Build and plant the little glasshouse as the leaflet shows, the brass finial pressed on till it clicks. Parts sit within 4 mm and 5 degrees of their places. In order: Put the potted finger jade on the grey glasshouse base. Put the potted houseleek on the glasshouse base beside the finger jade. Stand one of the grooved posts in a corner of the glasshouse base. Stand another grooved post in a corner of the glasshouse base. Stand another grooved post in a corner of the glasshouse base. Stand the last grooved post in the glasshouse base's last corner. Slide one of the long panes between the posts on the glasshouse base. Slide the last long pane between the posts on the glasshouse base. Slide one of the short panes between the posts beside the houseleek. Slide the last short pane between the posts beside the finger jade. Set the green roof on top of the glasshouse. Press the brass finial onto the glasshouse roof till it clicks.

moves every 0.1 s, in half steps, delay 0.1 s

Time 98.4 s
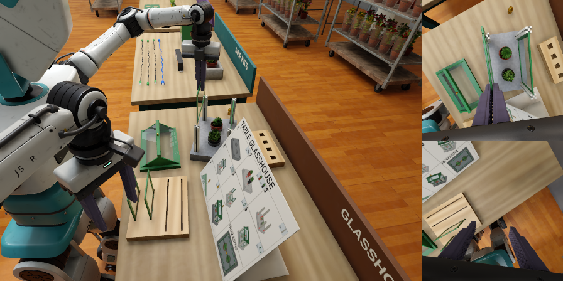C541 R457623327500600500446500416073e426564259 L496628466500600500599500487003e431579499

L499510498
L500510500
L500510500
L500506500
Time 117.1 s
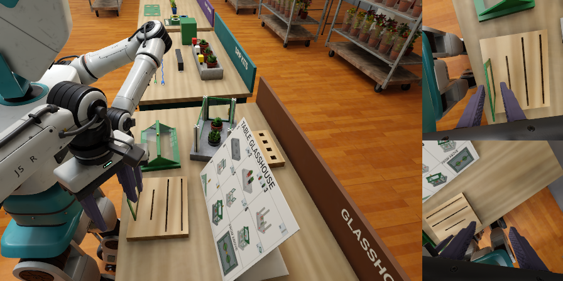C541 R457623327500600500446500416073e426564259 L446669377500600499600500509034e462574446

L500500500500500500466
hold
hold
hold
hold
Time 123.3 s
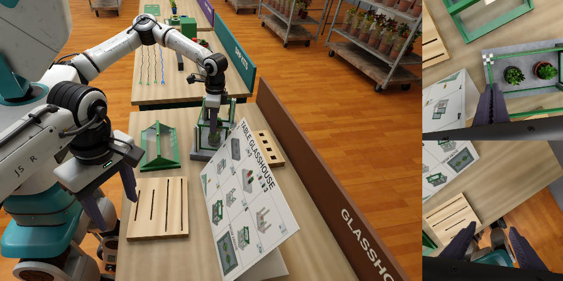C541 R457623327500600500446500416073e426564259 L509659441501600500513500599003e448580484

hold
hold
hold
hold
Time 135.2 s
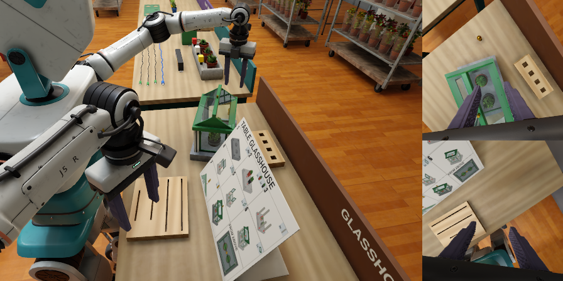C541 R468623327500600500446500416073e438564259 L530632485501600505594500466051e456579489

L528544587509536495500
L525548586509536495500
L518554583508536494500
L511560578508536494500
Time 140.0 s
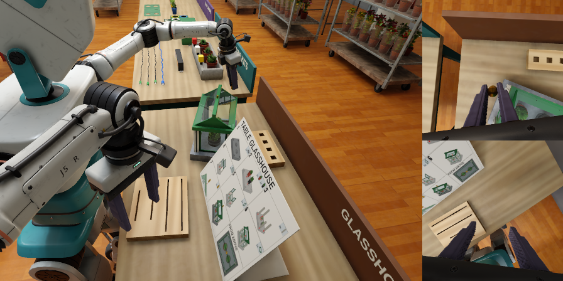C541 R468623327499600500446499416073e438564259 L533645506523597509539500408020e443590503

L479436416
L469444415
L455456413
L442468415e482480505
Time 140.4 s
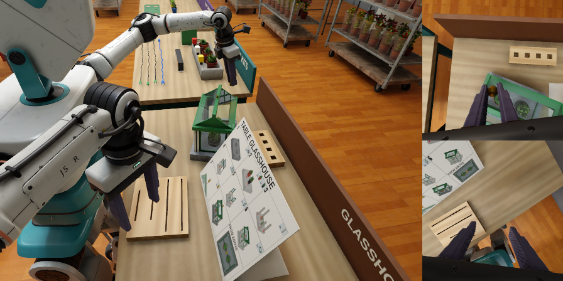C541 R468623327499600500446499416073e438564259 L528631488523597510539500408020e442584502

L439482421
L442496431499500503500
L459512452
L476522472
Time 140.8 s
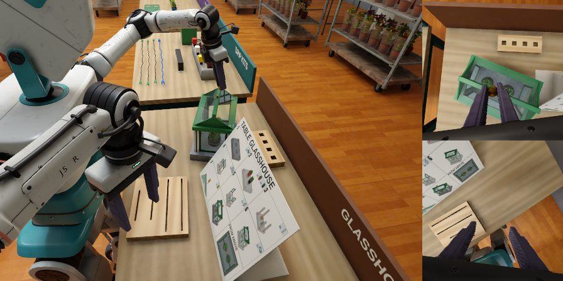C541 R468623327500600500446499416073e438564259 L515628471523597510539501408020e438581503

L489518488
hold
hold
hold
L502502499
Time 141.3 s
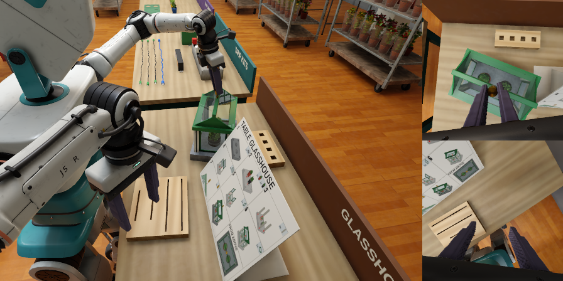C541 R468623327500600500446500416073e438564259 L513631469522597510539500408020e438582504

L502506499
L502508499
L500510500
L500510500
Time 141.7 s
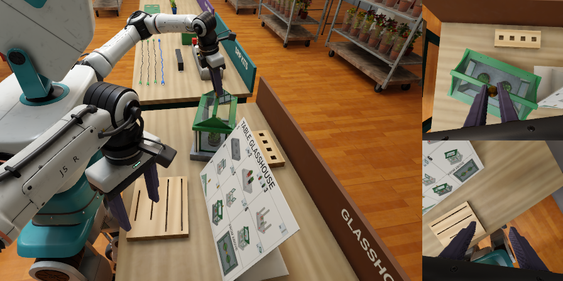C541 R468623327500600500446500416073e438564259 L514632469522597510539500408020e438583504

L500510500
L500510500
L500512500
L500512500
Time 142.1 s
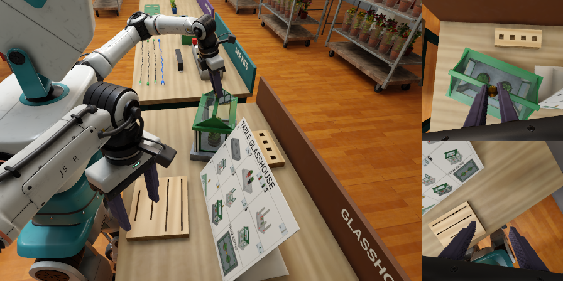C541 R468623327500600500446500416073e438564259 L514635469522597510539500408020e438583504

L500512500
L500510500
L500516500
L498520501
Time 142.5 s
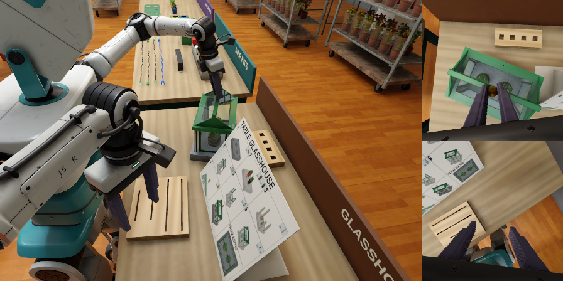C541 R468623327500600500446500416073e438564259 L514636469523597510539500408020e438584504

L499526503
L499530503
L499534503
L499538503
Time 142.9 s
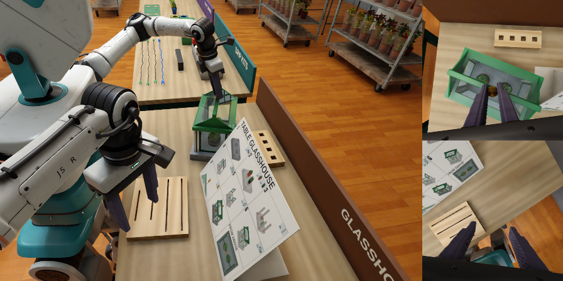C541 R468623327500600500446500416073e438564259 L514636469524596510539500408020e437585505

L498538501
L498536501
L501502502500502504500
hold
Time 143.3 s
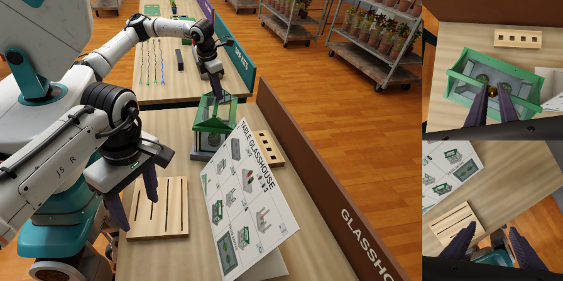C541 R468623327500600500446500416073e438564259 L514637469525596509539499408020e437585505

R503500501 L503502501501500502500
hold
hold
hold
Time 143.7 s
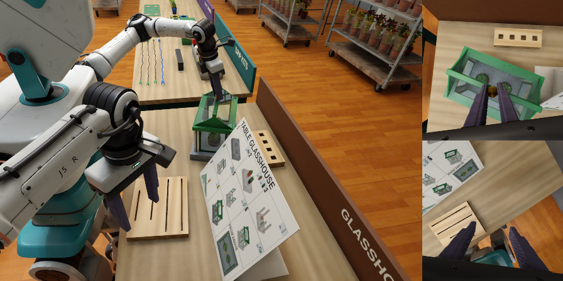C541 R468623327500600500446500416073e438564259 L514637469523597509539499408020e437585505

hold
L500502500502500499520
L498502501501500502500
hold
hold
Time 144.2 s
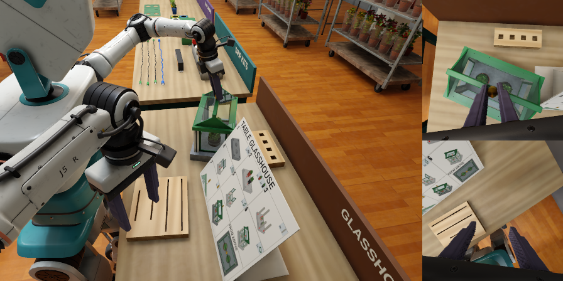C541 R468623327500600500446500416073e438564259 L514637469523597509539499408020e437585505

hold
hold
hold
L499490498
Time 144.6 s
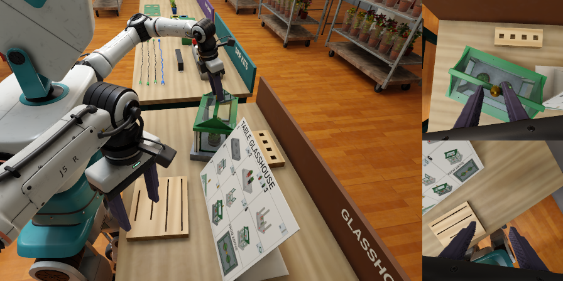C541 R468623327500600500446500416073e438564259 L514637469523597509539500408040e437585505

L499472498
L502454499
L499446498500500500540
L485444488
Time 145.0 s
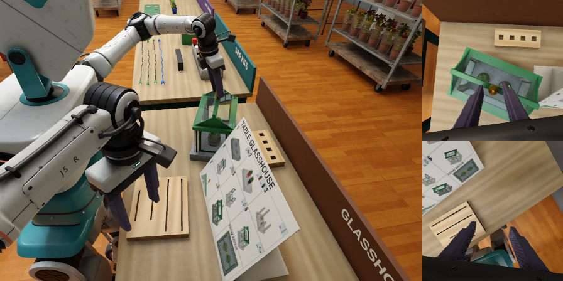C541 R468623327500600500446499416073e438564259 L514632469523597509538500408040e438583504

L463444472
L438454455
L422470441e483480502
L413486437e483482502
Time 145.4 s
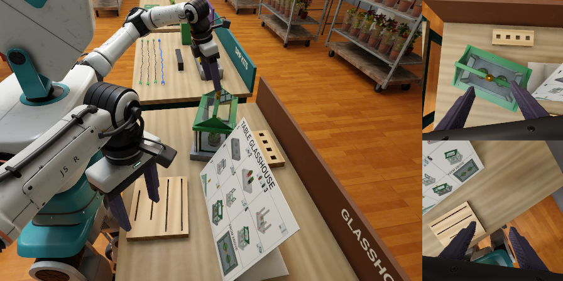C541 R468623327500600500446499416073e438564259 L506620463523597509539500408080e437579503

L412494435e487484500
L412500435e492484497
L413502437e496480493
L423504443e500478491
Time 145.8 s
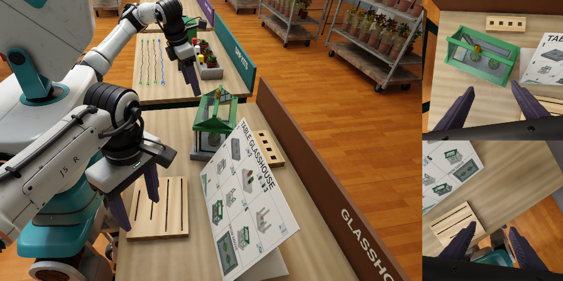C541 R468623327499600500446499416073e438564259 L488618449523597510539500408080e434575503

L437504454
L459502469
L484502486
hold
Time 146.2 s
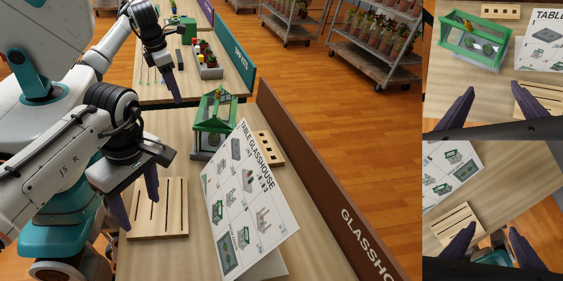C541 R468623327500600500446499416073e438564259 L474618439523597510539500408080e434571501

L500502500
hold
hold
hold
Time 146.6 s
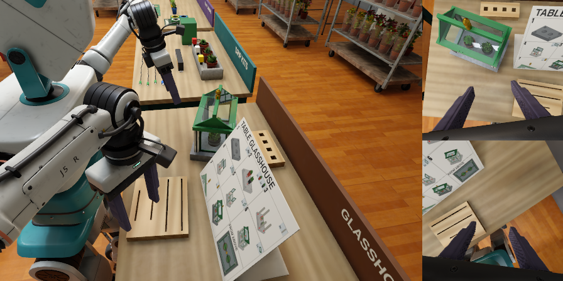C541 R468623327500600500446499416073e438564259 L474619438523597509539500408080e434571501

hold
hold
hold
hold
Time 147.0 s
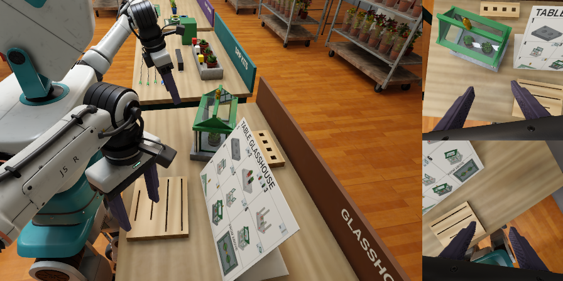C541 R468623327500600500446500416073e438564259 L474619438522597509539500408080e434571501

hold
hold
hold
hold
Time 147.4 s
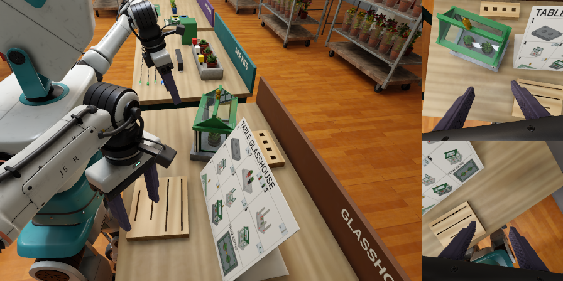C541 R468623327500600500446500416073e438564259 L474619438522597509539500408080e434571501

done
